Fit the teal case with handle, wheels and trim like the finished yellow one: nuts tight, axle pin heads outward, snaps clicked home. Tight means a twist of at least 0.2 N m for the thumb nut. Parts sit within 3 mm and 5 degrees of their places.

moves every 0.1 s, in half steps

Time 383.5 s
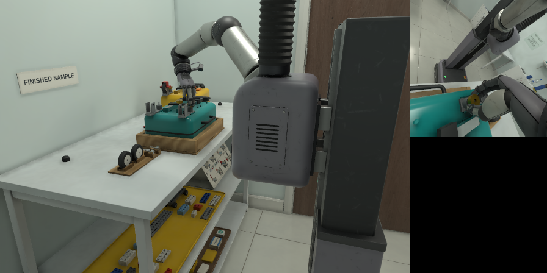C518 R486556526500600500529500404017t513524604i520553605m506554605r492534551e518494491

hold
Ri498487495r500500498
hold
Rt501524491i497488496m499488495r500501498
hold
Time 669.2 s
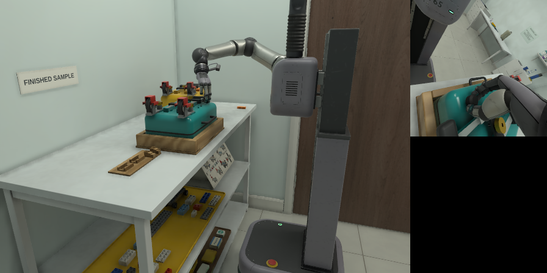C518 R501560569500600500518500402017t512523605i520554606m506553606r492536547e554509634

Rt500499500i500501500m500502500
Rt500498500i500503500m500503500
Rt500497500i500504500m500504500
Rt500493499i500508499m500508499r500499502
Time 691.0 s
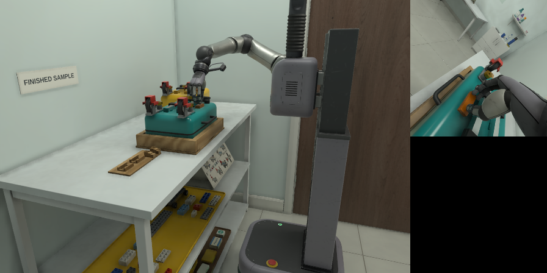C518 R494558549500600500467500406019t513524604i521556605m505556605r491534555e548505627

Rt500499500i499500500
hold
hold
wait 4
R503476496t500491500i500508500m500508500e502498500
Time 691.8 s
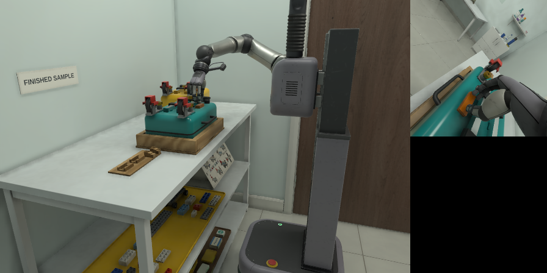C518 R494557549500600500467500406020t513523604i520556605m505556605r491534555e548505627

R509450496t500483500i500517500m500517500e508488499
R524424490t500476500i500523500m500523500e518474499
R544408484e529462499
R559402478e535456498
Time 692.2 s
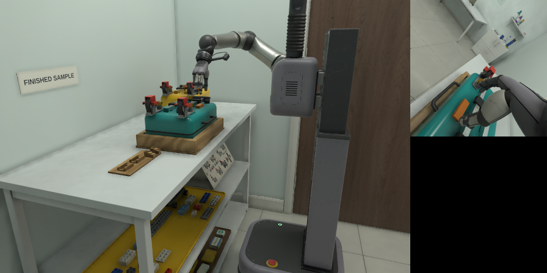C518 R499545548500600500466500406067t513500605i520579606m505579606r491534555e551501627

R563402477e537454497
R557414478t500499500e531462495
R546432482
R528458489
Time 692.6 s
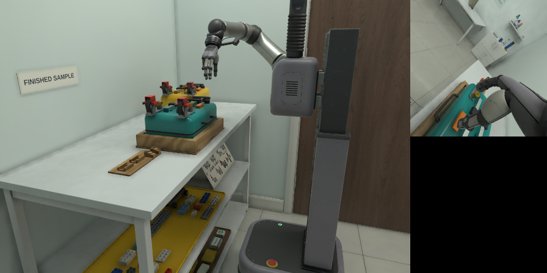C518 R508531545500600500466500406070t513497605i520580605m505580605r491534555e556495627

hold
hold
hold
hold
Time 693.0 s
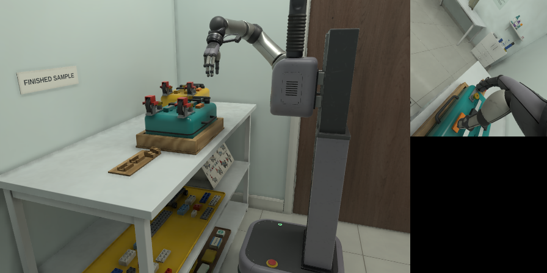C518 R509530544500600500466500406070t513498605i520580605m505580605r491534555e557494627

hold
hold
hold
hold
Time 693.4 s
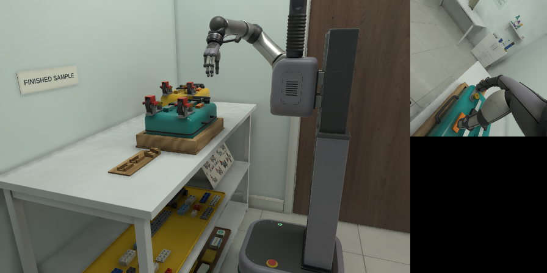C518 R508530544500600500466500406070t513498605i520580605m505580605r491534555e557494627

hold
hold
hold
hold
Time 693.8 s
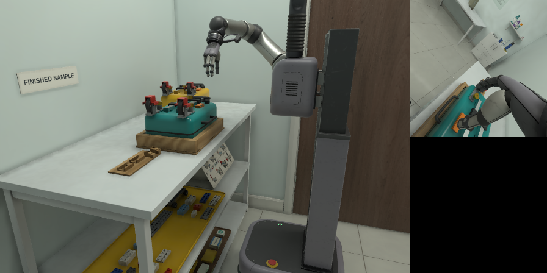C518 R508530544500600500466500406070t513498605i520580605m505580605r491534555e557494627

done
